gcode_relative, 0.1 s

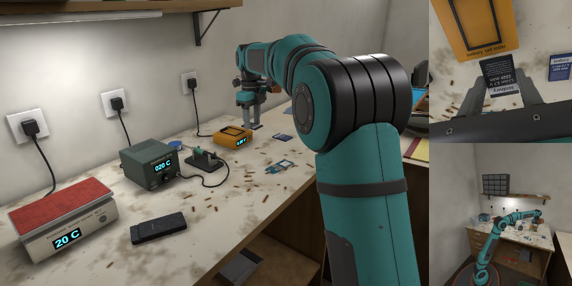R 873 74 90, 0 0 -100, 70 -71 0, 45. Camera -16 194 424, 91 2 -41, -1 -100 -8

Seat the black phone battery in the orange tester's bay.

G91 G1 X9.7 Y15.0 Z-3.1 A0.0 B0.0 C0.0 S40.4
